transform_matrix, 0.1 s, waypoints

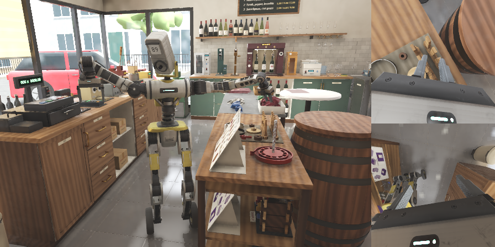R 303 -453 376, 0 0 -100, 0 -100 0, 110. L 21 763 255, -23 47 -85, 90 43 0, 30. Base. Camera 1791 -193 645, -94 17 -28, 18 98 -2
right matrix: 1.000 0.000 0.000 0.303 0.000 -1.000 0.000 -0.453 0.000 0.000 -1.000 0.376; gripper: 0.110
left matrix: -0.369 0.902 -0.225 0.021 0.770 0.432 0.469 0.763 0.521 -0.001 -0.854 0.255; gripper: 0.030
base: 0.000 0.000 0.000

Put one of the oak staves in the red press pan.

left matrix: -0.649 0.649 -0.398 -0.003 0.554 0.761 0.338 0.754 0.522 -0.001 -0.853 0.232
